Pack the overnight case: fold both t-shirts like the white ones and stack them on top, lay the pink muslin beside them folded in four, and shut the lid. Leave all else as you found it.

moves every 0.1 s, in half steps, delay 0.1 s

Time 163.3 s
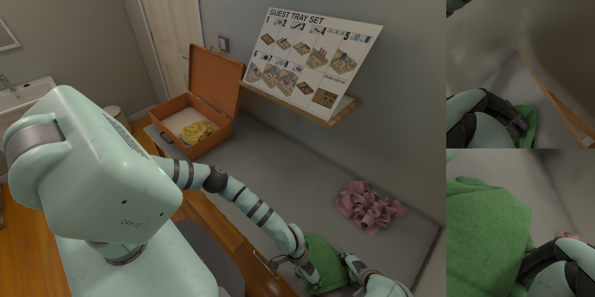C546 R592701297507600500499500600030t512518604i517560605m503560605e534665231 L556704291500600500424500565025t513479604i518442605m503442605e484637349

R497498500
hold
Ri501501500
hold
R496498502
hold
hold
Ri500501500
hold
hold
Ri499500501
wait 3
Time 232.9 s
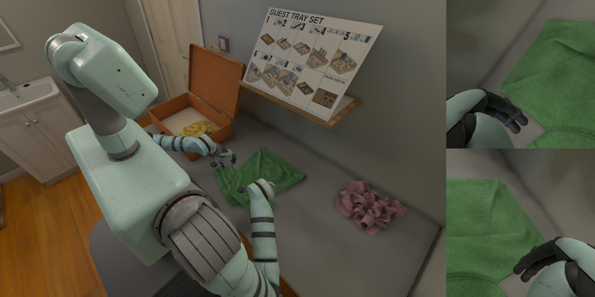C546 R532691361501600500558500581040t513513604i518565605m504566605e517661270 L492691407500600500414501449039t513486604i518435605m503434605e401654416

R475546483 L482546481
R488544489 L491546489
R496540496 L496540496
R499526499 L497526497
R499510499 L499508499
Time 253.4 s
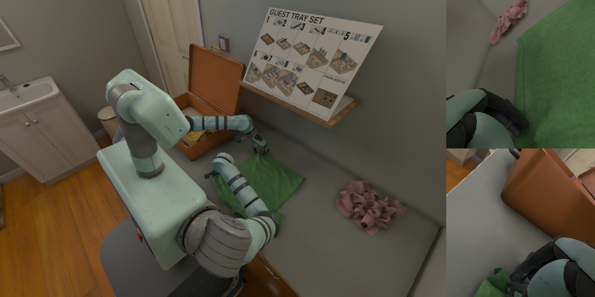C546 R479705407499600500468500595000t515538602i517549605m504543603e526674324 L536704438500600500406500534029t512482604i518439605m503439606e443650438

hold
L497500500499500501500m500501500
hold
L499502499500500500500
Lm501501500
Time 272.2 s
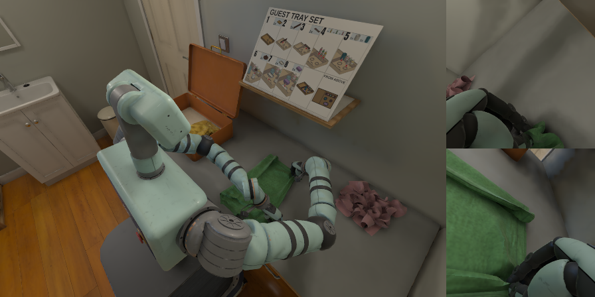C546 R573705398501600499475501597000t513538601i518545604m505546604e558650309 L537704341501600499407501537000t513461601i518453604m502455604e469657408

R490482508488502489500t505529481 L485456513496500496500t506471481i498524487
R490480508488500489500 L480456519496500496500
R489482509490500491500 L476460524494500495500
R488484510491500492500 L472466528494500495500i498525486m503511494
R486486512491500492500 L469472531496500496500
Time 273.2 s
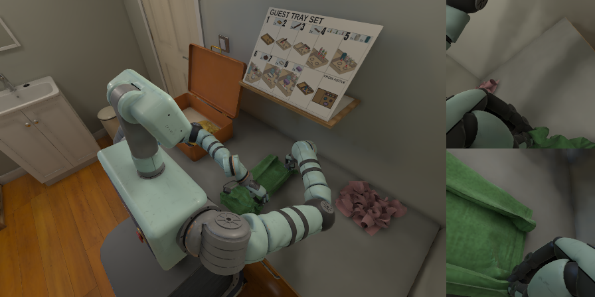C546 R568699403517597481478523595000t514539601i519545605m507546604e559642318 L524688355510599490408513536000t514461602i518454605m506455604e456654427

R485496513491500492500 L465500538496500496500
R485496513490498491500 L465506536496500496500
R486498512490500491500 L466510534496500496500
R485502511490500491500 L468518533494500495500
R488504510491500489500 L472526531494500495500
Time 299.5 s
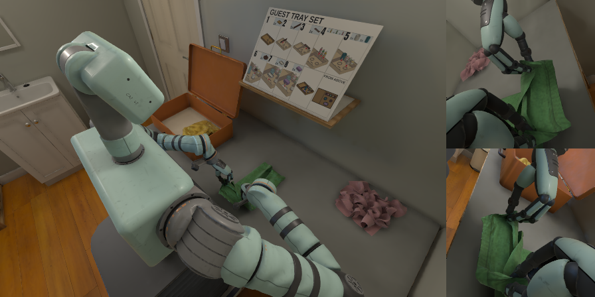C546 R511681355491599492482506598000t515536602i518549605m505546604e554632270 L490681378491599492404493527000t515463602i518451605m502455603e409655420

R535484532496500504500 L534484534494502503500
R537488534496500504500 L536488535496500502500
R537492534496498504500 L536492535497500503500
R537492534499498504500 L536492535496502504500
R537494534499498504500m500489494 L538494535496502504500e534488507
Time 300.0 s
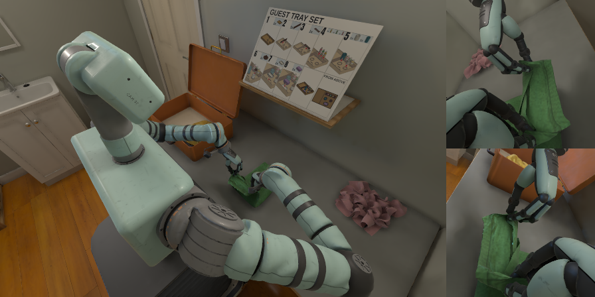C546 R522678364487598487481510598000t515536602i518549605m505546604e558626278 L500678387487598488405491529000t515463602i518451605m502455603e417650426

R538496532496498504500 L538496535496502504500
R538496532496498504500 L536498535496502504500
R537498534496500504500m498489494 L536498535494500503500
R537502534496500504500 L536500535494500503500
R537504534496498504500 L536504535496502504500
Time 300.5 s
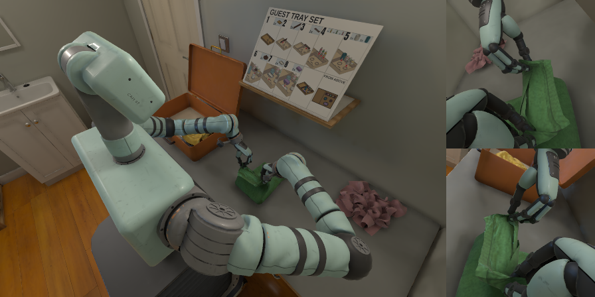C546 R533677373482597484479512597000t516536602i518549605m506546604e560624287 L511678397482597483406488531000t515463602i518451605m502455603e427645428

R537508534496498504500 L536510535496502504500
R537512531496498504500 L535512532496502504500
R537514531496498504500 L534514534496502504500
R534518531495498506500 L534516534496502504500
R534522531495498506500 L533522532495502506500
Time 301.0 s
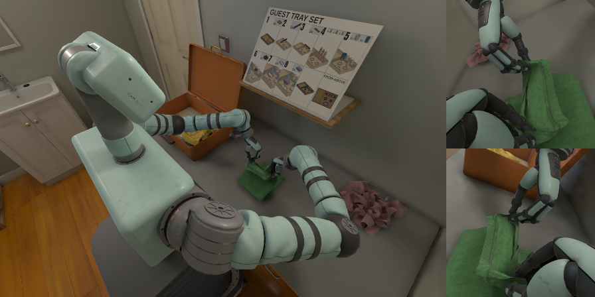C546 R544681383476595479475516596000t516536602i518549605m505546604e558625301 L522682408476595478407484534000t515463602i518451605m502455603e440641426

R533524530495498506500 L531526531495502506500
R528528526495500506500 L528530526495502506500
R524534522495498506500 L524532522495502506500t503469480
R521540516493498507500 L518538519492500506500
R516542515493498507500 L515542516492500506500
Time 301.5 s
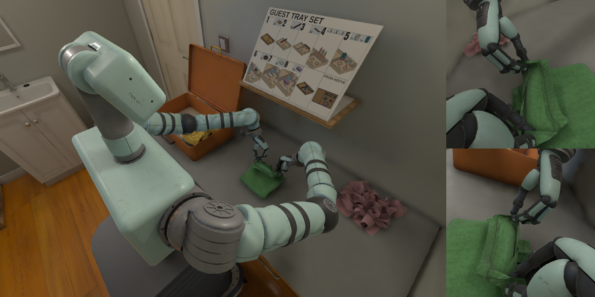C546 R552689390470592473472519594000t516536602i518549605m505546604e553628313 L530689415470591473409481537000t515463602i518451605m502455603e452637421

R510536509495498506500 L509536511495502506500m502510495
R504526501496500504500 L497526503497502506500
R501512499 L491512498t503468479e548460465
R497502497499500499500 Li498528485e525478482
hold
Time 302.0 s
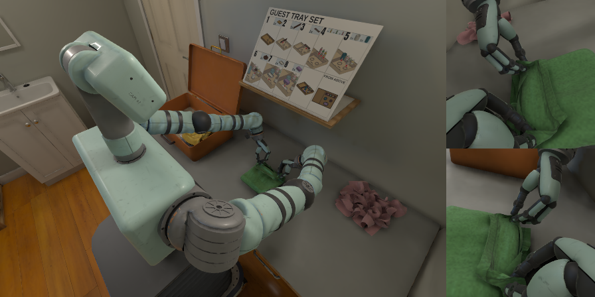C546 R555698393464588469470521593000t516536602i518549605m505545604e544629327 L532698417465588468411479539000t515463602i518451605m501457603e469626410

hold
hold
Lm503510495
L494496497
R496494496
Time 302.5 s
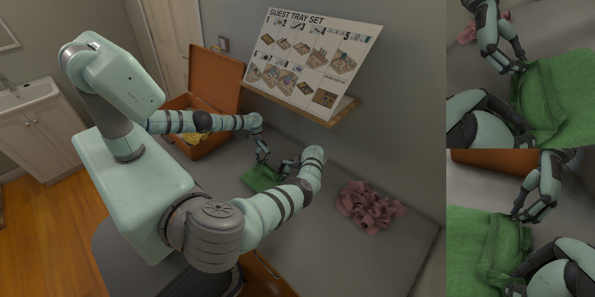C546 R555698393465588469470521593000t516536602i518549605m505545604e543629328 L532698417465588468411479539000t515463603i518451606m501457604e470625410

Lt503467478i498529484
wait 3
Lt503466478
hold
R497492497 L494490497e495506509
R496482496 L497480497e478518521
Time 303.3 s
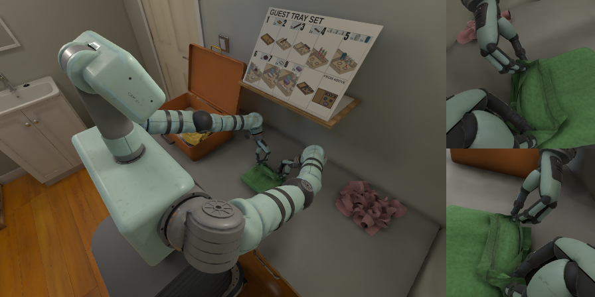C546 R555698393465588469470521593000t516536602i518549605m505545604e544629327 L532698417465588468410479539000t516463603i518451606m501458604e469626410

R493474493 L493472496e465532530
R490468491 L490466493i498530484m502507496e458532532
R488468489 L487468491
R487476488 L484474488
R484486485 L482484487i498531483
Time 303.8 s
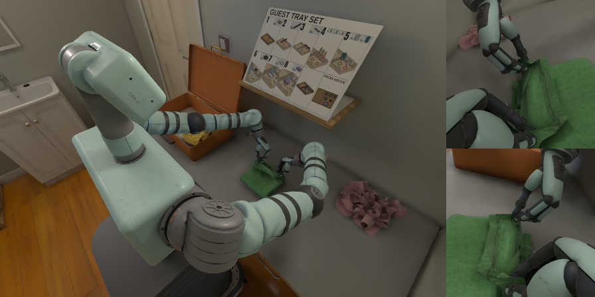C546 R553692391466588469470521593000t516536602i518549605m505545604e549628320 L531692417465588469411478539000t516462603i518451606m504461602e459633417

R481496480 L478494483t502467478
R479502478499500501500 L478502480499500501500
R482508484497500503500 L482508484497500503500m500507496
R491514492496500504500 L490512493496500504500
R499520501493500507500 L499518499492500506500t502466477
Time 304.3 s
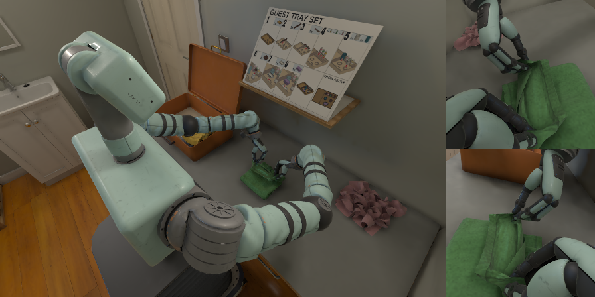C546 R549692387465588468470522593000t516536602i518549605m505545604e551630313 L526692412464588468411478539000t516462603i518451607m504461602e452638420

R503522506493500507500 L504522504492500506500
R506518505495500506500 L505520507495500506500t502466477
R503510503 L503510503
R499502499499498501500 L499502499
hold
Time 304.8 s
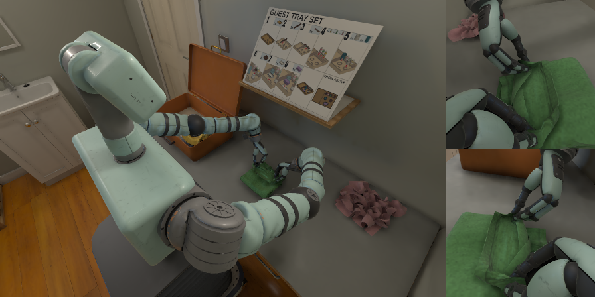C546 R550698388459584464468525592000t516536602i518549605m505545604e546631322 L528698413460584463412476540000t517462603i518451607m505461602e461634415

hold
hold
hold
hold
L494494497
hold
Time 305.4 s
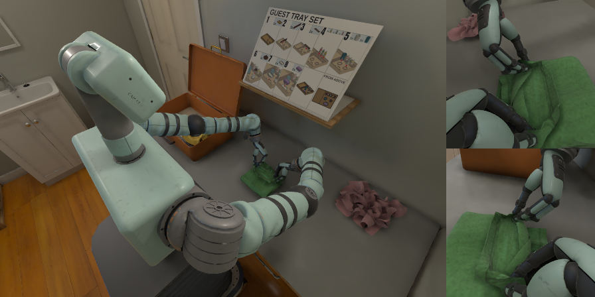C546 R550698388459584463468525591000t516536602i518549605m505545604e546631323 L527698413460584463412475540000t517462603i518451607m505461602e460634415

hold
hold
Rt502527484i498476488m499491495 Lt502468479i497529484m499506496
Rt500521490i499481492m499494497 L497496497t499481490i498520491m499502499
Rt499515494i499485494m500496498 Lt497498499i499507497m499495502
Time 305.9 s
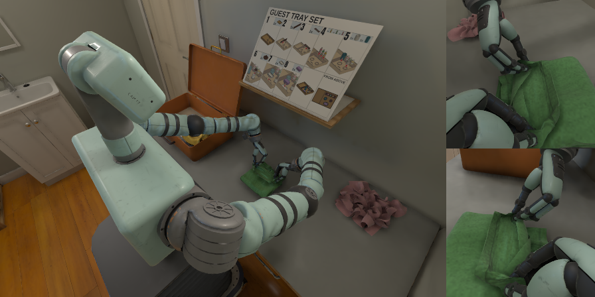C546 R550698388459584463468525591000t516536602i518549605m504545604e546631323 L527697413460584463412475540000t517462603i518451607m505461602e460634415

Rt499511496i499487495m501498499 Lt495506501i499502499m499492503
Rt499508498i501489497m500498500 Lt494507502m499491503
Rt498505499i500492498m500499500 Lt495506501i499503498m499493502
Rt498505499 Lt497507501i499499499m499494501
R499496499t498501499i500496498m500501500 Lt500503500m500497500
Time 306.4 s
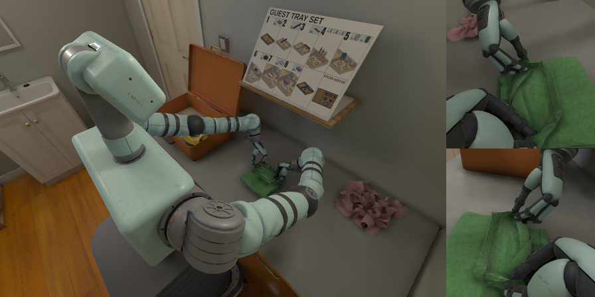C546 R550698388459584463468525591000t515535604i518548606m504546605e546631323 L527697413460584463412475540005t512470605i518453605m503451606e460634415

Rt498497500i500500499m500503500 Lm500499500
Rt498495500i500502499m500503500 Lt501499499
Rt498495501m500503501 Lm500501500
Rt498496500i500502500m500502501
Rt499496500i500503500m500505500 Lt500503500i500497500m500498499
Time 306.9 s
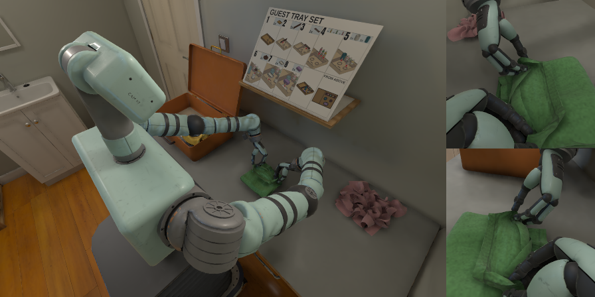C546 R550698388459584463468525591008t513529605i518550605m504549605e546631323 L527697413460584463412475540008t512471604i517451605m503450606e460634415

Rm500505500 L497494500
R499496499
hold
Rt500497500i500503500m500505500 Lt500503500i500497500m500497500
R499494499 L497496500
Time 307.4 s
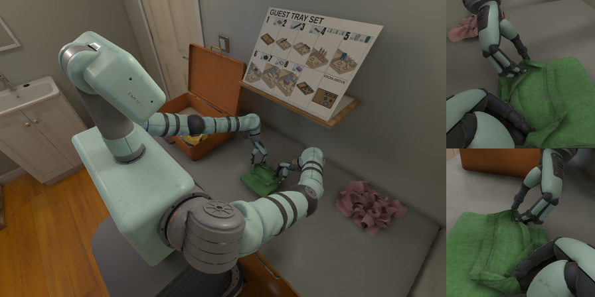C546 R550698388459584463468525591014t512526604i518552605m504553605e545631323 L527697413460584463412475540013t512474604i517448605m503448605e460634415

Rt500495500i500505500m499507500 L497494500t501505500i500495500m500495500
R499494499 L499494499
R500494500t500495500i500505500m500507500 L500494503t500504500i500495500m500495500
R504494501 L503492506t500503500
R510492507504502496500m500505501 L506492508503500497500t500503500i500497500m500497500
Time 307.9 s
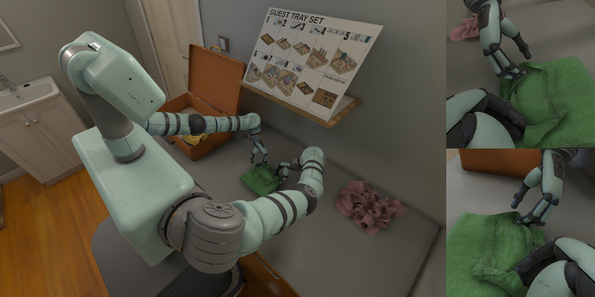C546 R551697389459584463468525591028t512520604i518559605m503562605e545630324 L528697414460584463412476540025t513480604i517442605m503442605e462632414

R516490512509502487500m500501501 L511490515509500490500
R519486515515500481500m500498500 L514486518515502484500
R518482513519500479500m500496500 L512482516519502479500
R516472504520500478500 L506472514520500478500
R511458491522500476500e539488433 L494458513520498478500
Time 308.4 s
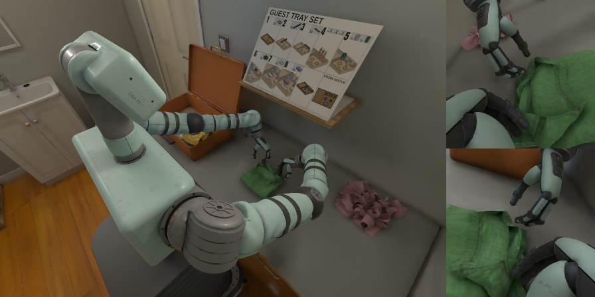C546 R557694393474593476472517594030t512518604i518560605m503561605e550629317 L533693420473593476409483538029t513482604i517439605m503440605e456635419

R508450483522500479500 L482450511519500479500
R507454477519500482500 L478452510516502479500
R506462476516500485500 L475458512513502482500
R500472470515498489500 L469466513511502488500
R491478462515498492500 L464472510508502491500
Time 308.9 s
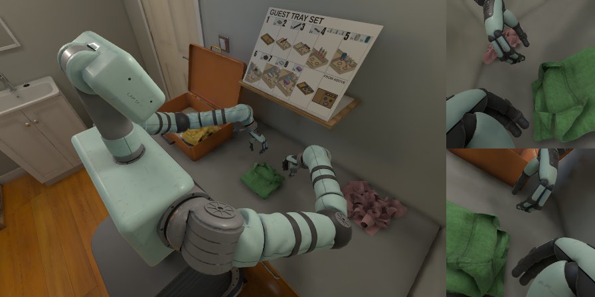C546 R560684388490599491473506596030t512518604i518560605m503561605e557626302 L528683423489599490407493537029t513482604i517439605m503440605e442639427

R484484453514498494500 L457476509507502490500
R478486444514498494500 L448478507507502490500
R470488438514498494500 L441482503507502493500
R468490441513498495500 L443488503507502493500
R474494454508498497500 L455492502505502494500
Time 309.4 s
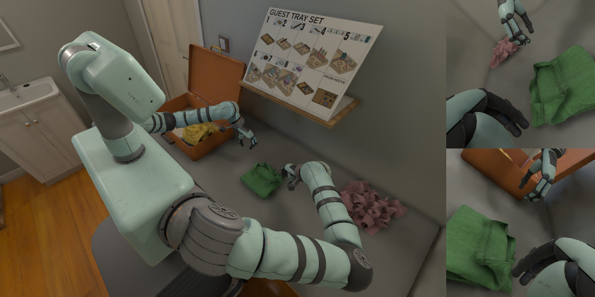C546 R554680373497600506472493596030t512518604i518560605m503561605e558626277 L514677426498600499408499538029t513482604i517439605m503440605e422641432

R483498471504498498500 L470496503503502497500
R492500488 L487498502
hold
hold
R499496499
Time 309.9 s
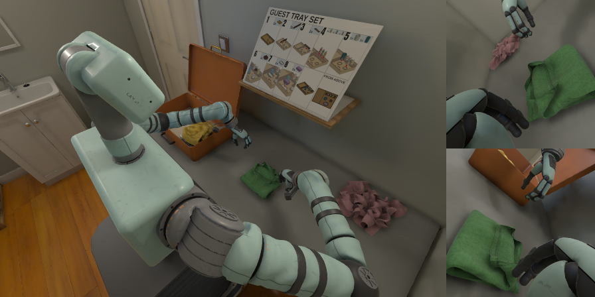C546 R552680369498600508471492595030t512518604i518560605m503561605e558626272 L510677426500600500408500539029t513482604i517439605m503440605e418642433

hold
hold
L501498482503502497500t500501500i500499500m500499500
L505500464507506495500t500503500i500497500m500497500
L506504449511508494500
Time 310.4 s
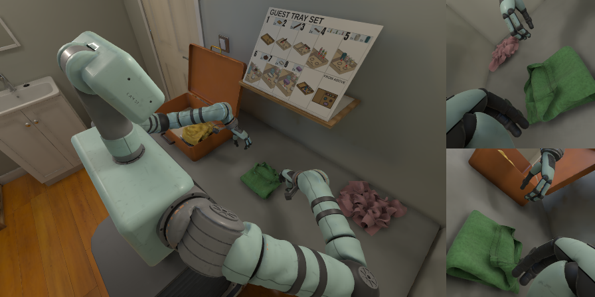C546 R552680369498600508471492595030t512518604i518560605m503561605e558625272 L511677424501600502408500540030t513482604i517439605m503439605e418642432

L508506437515510492500t500503500i500497500m500497500
L511510434515510492500
L511514437514510491500t500503500i500498500m500497500
L511518440514510491500i500498500
L513520444517512491500t500503500i500497500m500497500
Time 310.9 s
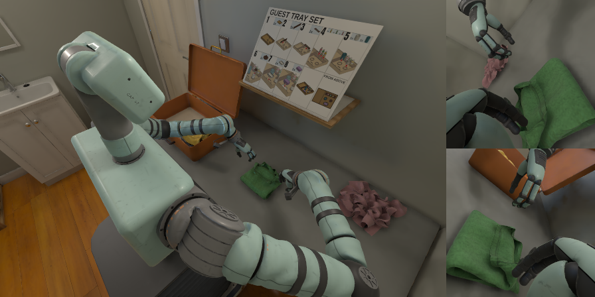C546 R552680369498600508471492595030t512518604i518560605m503561605e558625272 L515682406510598516413501549039t512486604i517435605m503434605e421649425

L516520447517512491500t500503500
L516522447514510491500
L519530447514510491500
L522536449512512492500
L521540454511512491500
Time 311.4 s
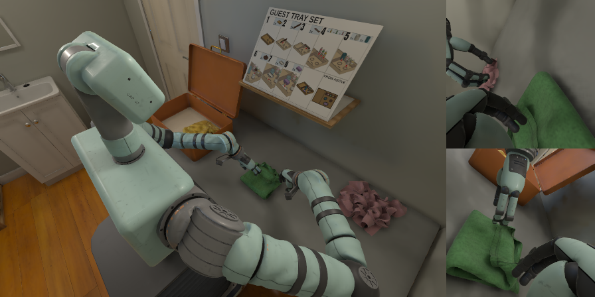C546 R552680369498600508471492595030t512518604i518560605m503561605e558625272 L520689394519594527418500557044t512489604i517433605m503433605e424654418

L519542461511512491500
L519536482508510494500
L524526506504506496500
L535514527
L543504539
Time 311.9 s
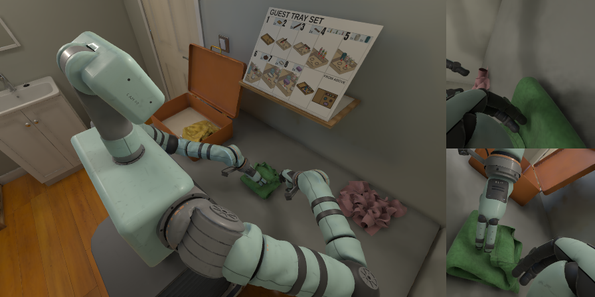C546 R552680369498600508471492595030t512518604i518560605m503561605e558625272 L529699390526591532423500564044t512489604i517433605m503433605e431656413

L544498543501500499500
L544496543
L543496542
L543496542
L543498542
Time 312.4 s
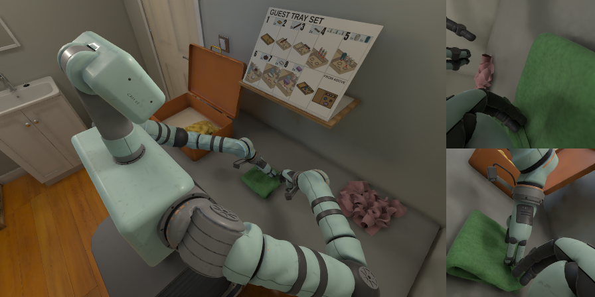C546 R552680369498600508471492595030t512518604i518560605m503561605e558625272 L540699401527591532423500564044t512489604i517433605m503433605e440650415

L543500542
L544502543
L546504542
L541506541500500500500
L534504537
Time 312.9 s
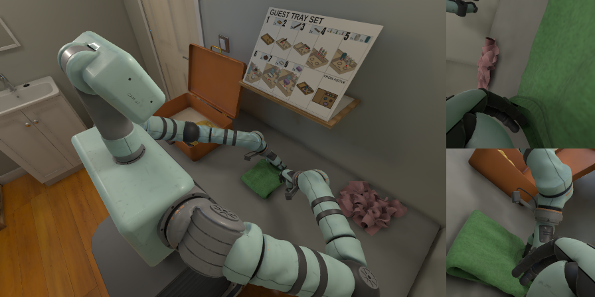C546 R552680369498600508471492595030t512518604i518560605m503561605e558625272 L554701413527591532423500564044t512489604i517433605m503433605e453642414

L513484528497500503500
L492462520492500506500
L478442524490500508500
L470434530490500508500
L467444530488498508500
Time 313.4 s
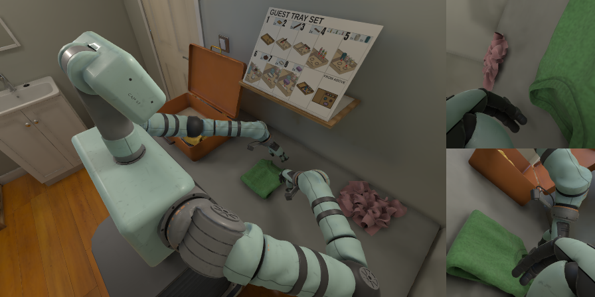C546 R552680369498600508471491595030t512518604i518560605m503561605e558625272 L554693420522594527423500564044t512489604i517433605m503433605e458636415

L466460526486498509500
L457470518485498508500
L447476511482498508500
L437480507482498508500
L432484503485498508500
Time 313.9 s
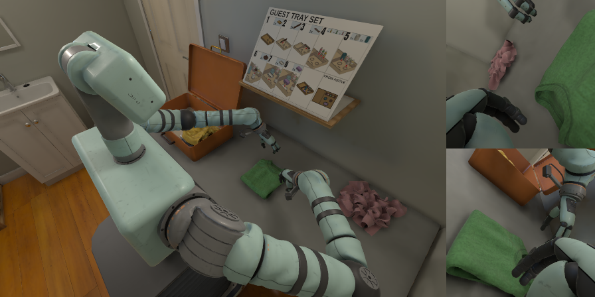C546 R552680369498600508471491595030t512518604i518560605m503561605e558625272 L543684425515598513422503563044t512489604i517433605m503433605e449634425

L441492500486498506500
L456496498490500505500
L476498497494500503500
hold
L499498499
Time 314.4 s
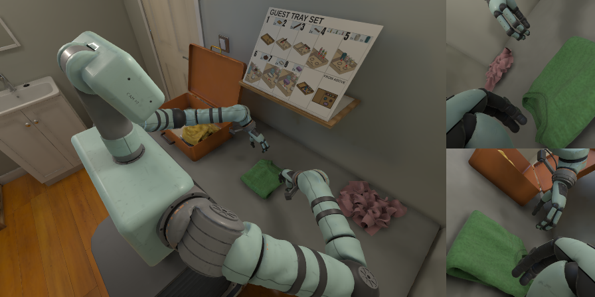C546 R552680369498600508471492595030t512518604i518560605m503561605e558625272 L531683425511599505421505561044t512489604i517433605m503433605e438636431

hold
hold
hold
R495496506500506500500 L490494502500492500500
R494494513500512500500t501499500i500501500 L485492505499484499500t500499500
R491492519501516499500 L478492507499478499500
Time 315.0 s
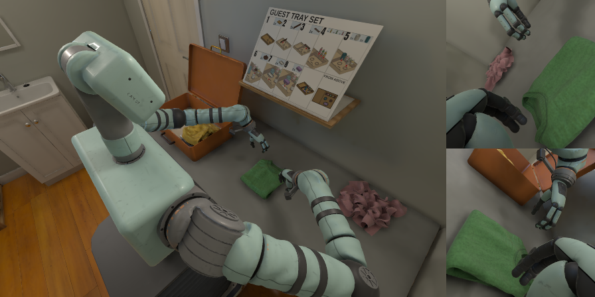C546 R552680370498600508473492596030t512518604i518560605m503561605e558626273 L531682425510599505420505559044t512489604i517433605m503433605e437636431

R488492522501520499500m500501500 L472490510497474500500
R488492525500522500500 L471490511496470499500i500501500m500501500
R487492526500524500500 L472490510496470499500i501500500m501500500
R488492525500524500500 L473490508497470500500t501495500i500503500m501501500
R488492525500522500500t500499500i500501500 L472490510497470500500t500499500i500502500
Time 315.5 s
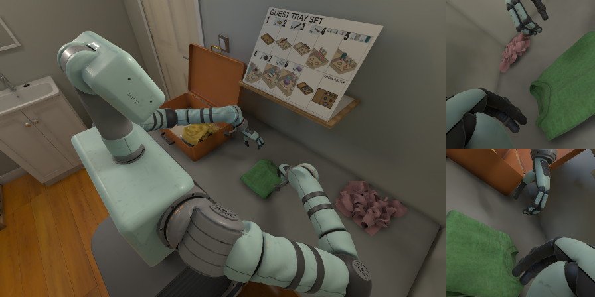C546 R549679376500600508491492599031t513518604i518561605m503562605e557629277 L525680428510599505407507537043t512488604i518433605m503433605e427637434

R488492525501522499500 L472490510497470497500t500494500i500504500m500502500
R488492525501522499500 L472488510497470497500t500501500i500501500
R488492525500522500500 L472490510497470500500t500501500
R488492525500522500500m500501500 L472490510497470500500t500501500
R490492523500524500500 L472490510497470500500
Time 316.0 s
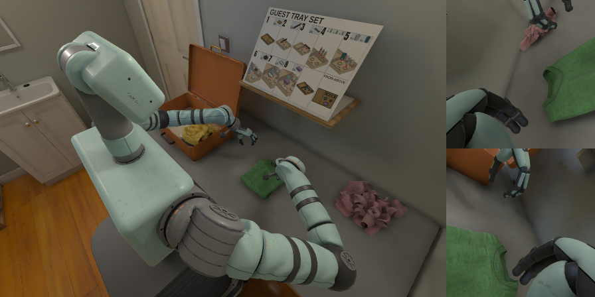C546 R547677383501600508513491599032t513517604i518562605m503562605e554634283 L517678431509599504401509509037t513486604i518436605m504435605e417639435

R490492523500524500500t500499500i500501500 L473490508497470500500m500501500
R488492525501522499500 L473490508497470500500t500496500i500503500
R488492525501522499500 L472490510497470500500t500499500i500501500
R488492525500522500500 L472490510497472500500t500496500i500503500m500501500
R490492523500522500500 L473490508499472499500t500501500i500499500
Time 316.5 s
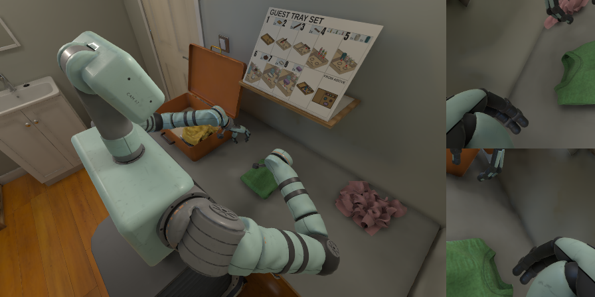C546 R544676390503600508534491594034t513516604i518563605m503563605e550640292 L510676434508600504402509480035t513484604i518437605m504436605e410642433

R492494517500518500500 L479492505499476499500t500501500i500499500
R493494510501512499500 L486492503497484500500i500499500
hold
L499496499500498500500
hold
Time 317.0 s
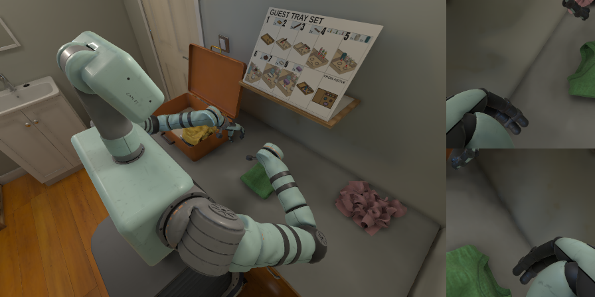C546 R542675395504600508547491588034t513516604i518563605m503563605e547643298 L505675436508600503408509462035t513485604i518437605m504436605e407644432

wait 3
R500498500 L500498497
hold
L500498497
hold
hold
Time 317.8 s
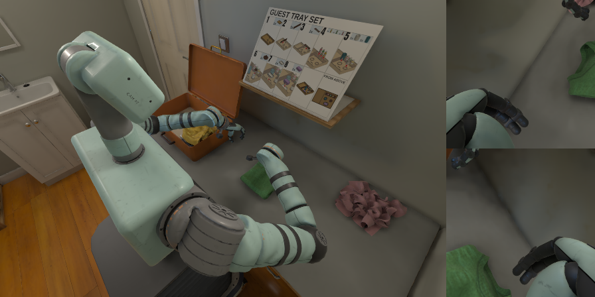C546 R543675395504600508546491588034t513516604i518563605m503563605e547643298 L506675435508600503408509462035t513485604i518437605m504436605e407644432

L499496499
R499486499e490500502 L499486499e503492497
R499468499e476494500 L499468499e503476494
R498454496e470484500 L500452497e503460494
R498448496e469480501 L498446496e503454497
R500452497e469480504 L498452496e503456497
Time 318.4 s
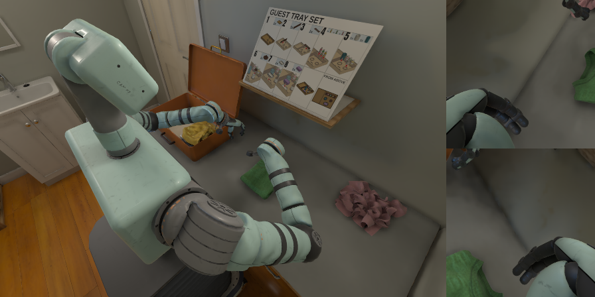C546 R542666395504600508546491588034t513516604i518563605m503563605e542640298 L505666435508600503408509462035t513485604i518437605m504436605e407636431

R499460499e469480504 L499460499e503460494
R499470499e469480501 L500470500e500464492
Re470494503 Le501478493
hold
R499498499500500500500
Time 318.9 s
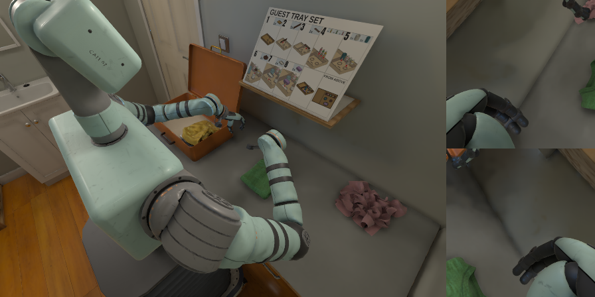C546 R542660395504600508546491588034t513516604i518563605m503563605e534637299 L505660435508600503408509462035t513485604i518437605m504436605e407629429

hold
hold
hold
B500505500
B500514500
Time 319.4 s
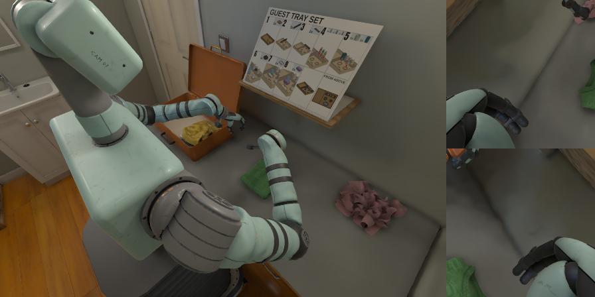C546 R542660395504600508546491588034t513516604i518563605m503563605e534637299 L505660436508600503408509462035t513485604i518437605m504436605e407629430

B500524500
B500534500
B500543500
B500551500
B500557500
